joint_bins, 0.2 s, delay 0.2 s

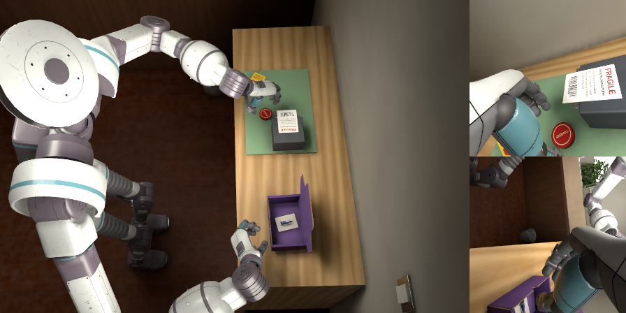R joints 32 49 -12 114 98 -79 -111, 578 -232 941, 52 39 -76, -60 80 0, 31, tips 22 33 153, 30 84 155, 6 84 154. L joints 42 51 -35 122 19 -94 73, 625 310 893, 1 0 -100, -86 -51 -1, 74, tips 21 -11 153, 30 -105 155, 5 -105 155. Torso joints 504. Base. Camera 537 -596 2393, -2 42 -91, 100 -2 -3

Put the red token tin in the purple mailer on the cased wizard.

128 128 128 128 128 128 128 65 128 128 128 128 128 128 128 128 128 128 128 128 128 128 128 128 160 128 128 128 128 128 128 128 128 128 128 128 128 128
